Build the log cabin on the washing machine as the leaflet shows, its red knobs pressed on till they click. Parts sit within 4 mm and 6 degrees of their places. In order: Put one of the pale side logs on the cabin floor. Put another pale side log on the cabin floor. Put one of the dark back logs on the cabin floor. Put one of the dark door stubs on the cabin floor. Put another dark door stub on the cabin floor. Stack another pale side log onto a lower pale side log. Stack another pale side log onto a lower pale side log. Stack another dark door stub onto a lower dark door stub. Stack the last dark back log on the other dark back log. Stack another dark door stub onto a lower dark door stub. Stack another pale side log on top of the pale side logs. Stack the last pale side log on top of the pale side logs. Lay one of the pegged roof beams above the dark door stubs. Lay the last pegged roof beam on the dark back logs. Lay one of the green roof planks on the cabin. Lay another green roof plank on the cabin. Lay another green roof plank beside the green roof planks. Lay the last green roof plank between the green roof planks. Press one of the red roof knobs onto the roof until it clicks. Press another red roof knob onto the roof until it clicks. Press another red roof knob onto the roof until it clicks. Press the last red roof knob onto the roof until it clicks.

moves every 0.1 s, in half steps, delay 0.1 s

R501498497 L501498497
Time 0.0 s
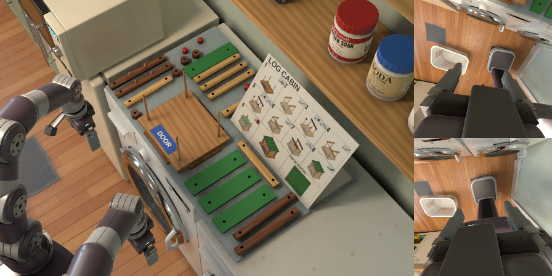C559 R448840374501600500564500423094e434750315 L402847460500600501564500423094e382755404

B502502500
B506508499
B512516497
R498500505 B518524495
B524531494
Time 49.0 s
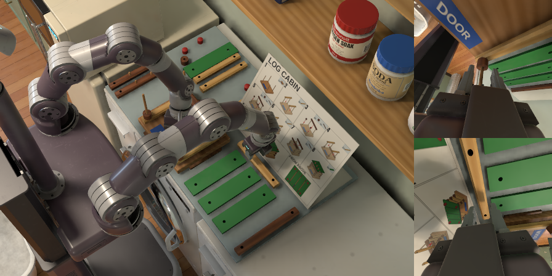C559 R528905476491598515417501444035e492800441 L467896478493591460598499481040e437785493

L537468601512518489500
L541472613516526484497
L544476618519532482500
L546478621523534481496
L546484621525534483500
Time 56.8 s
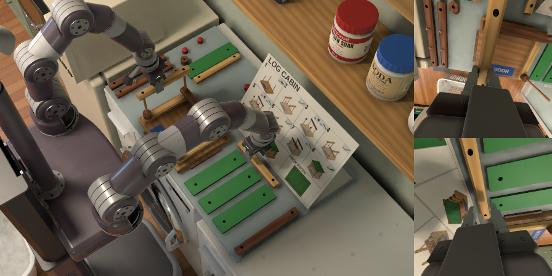C559 R528905476491598515417501444035e492800441 L449877523509599506557500418025e408763498

L500576500
L497576500
L497564500
L497548500
L499536498
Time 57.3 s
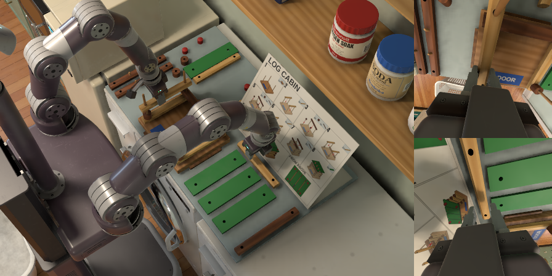C559 R528905477491598515417501444035e492800441 L449895523509599506557500418025e418774504

L498524497
L499516498500500500510
L497506500
hold
hold
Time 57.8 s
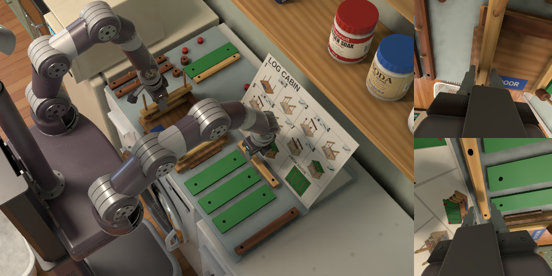C559 R528905476491598515417501444035e492800441 L449900523509599506556500417035e421779506

hold
hold
R498514501
R498530501
R498538501
R497536500
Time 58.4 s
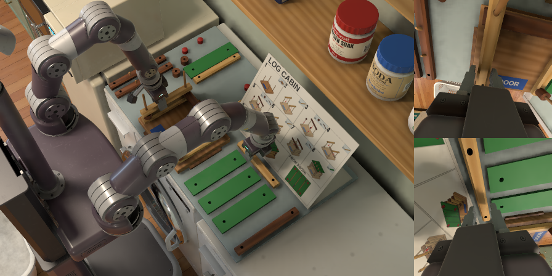C559 R528908477491598515417501444035e493802442 L449900523509599506556500417035e421779506

R497528500
R499520498
R499510498
hold
hold
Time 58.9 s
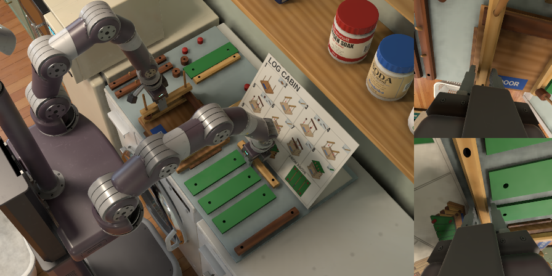C559 R528916477490598515417500444035e494808443 L449900523509599506556500417035e421779506

R497498500500500500465
hold
hold
R499498498
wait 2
R499480498 L499482498
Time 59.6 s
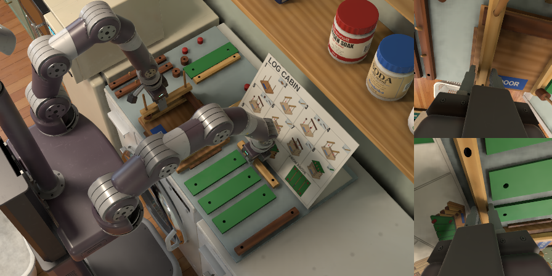C559 R528916477490598515417500444025e494808443 L449900523509599506556500417035e421779506

R499458498500500497500 L500464500
R496428498504500495500 L500450507502498499500
R492404499508500490500 L503444522502494499500
R482386498515500482500 L516450555503478500500
R470378499520500476500 L527464586504462502503
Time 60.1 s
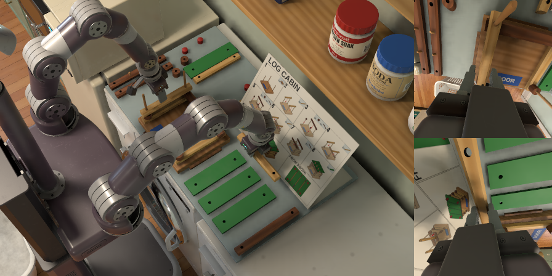C559 R528899477497598519418508444025e490796440 L450889527509599508559500419035e417772504

R460376499520498473500 L533480609507444503500
R452380497518492473500 L536492617508434501500
R442388494510472473500 L536504617512430499500
R437398493500452473500 L536514617512428496500
R434408493488438476500 L535524615515428494500
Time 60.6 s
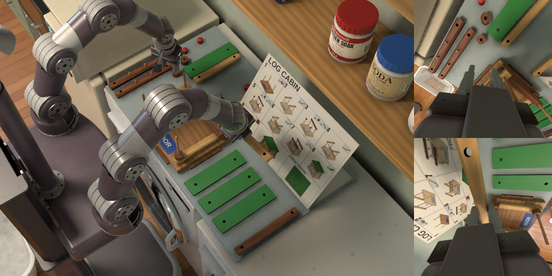C559 R516869476517592535431536437025e469768429 L459887555502599516592505461038e420778514

R432418494480430482500 L533532613517430493503
R428428495475426488500 L531546603517438493500
R421434495472426495500 L527558591514446492500
R414446497471426501500 L519564562511464495500
R411462502470428506500 L510560535507482495500
